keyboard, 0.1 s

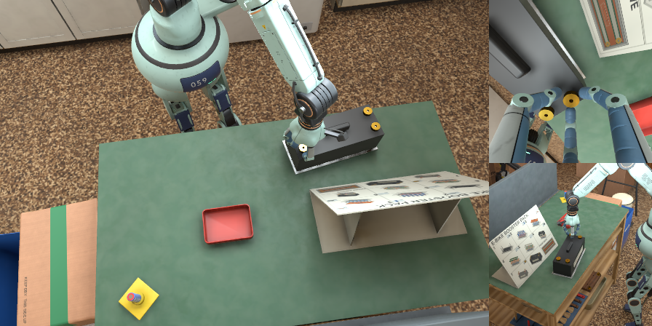R 138 976 465, 1 100 0, -75 0 -66, 31, tips 0 -24 147, 21 12 147, -20 12 146. Base. Camera 1097, -3 92 39, 100 3 0

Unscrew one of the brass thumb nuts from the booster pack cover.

> e13
